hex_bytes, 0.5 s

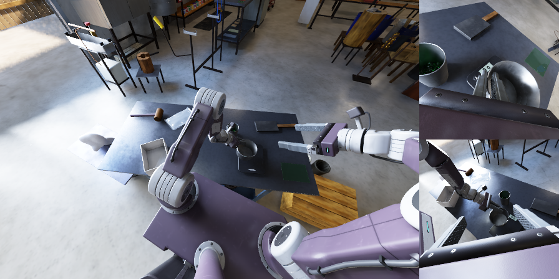R 306 433 300, -52 65 55, 74 3 67, 110. L 210 751 472, 71 66 24, 43 -13 -89, 12. Camera 1651, 0 84 55, 100 0 0

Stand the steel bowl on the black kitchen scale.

7F98057F98008008000008239B8A207C07F7847FFF
